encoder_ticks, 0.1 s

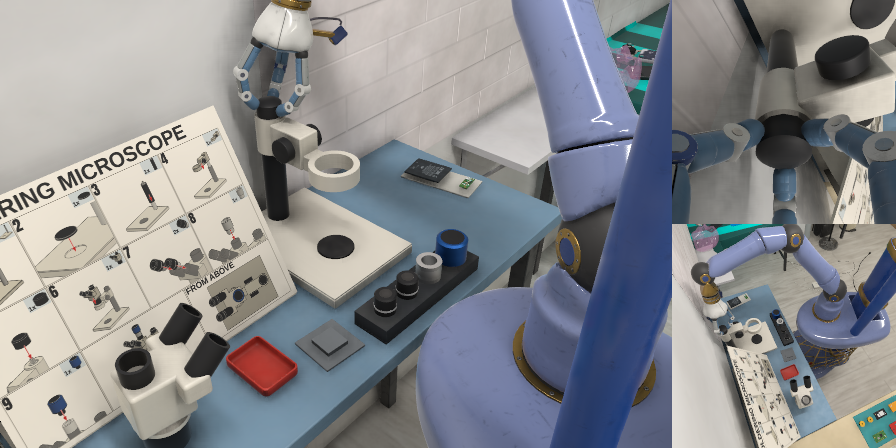R joints 18 38 42 72 -9 72 -126, 593 137 231, 2 29 -96, -82 56 15, 32, tips 0 -24 145, 20 11 144, -21 13 144. Torso joints 472. Base. Camera -267 510 678, 70 -40 -59, -50 -86 -2
2250,2478,2524,2870,1949,2867,613,32,0,-24,145,20,11,144,-21,13,144,472,0,0,2048

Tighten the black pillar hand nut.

2238,2434,2488,2922,1966,2806,761,17,0,5,128,-16,-10,117,12,-7,120,472,0,0,2048
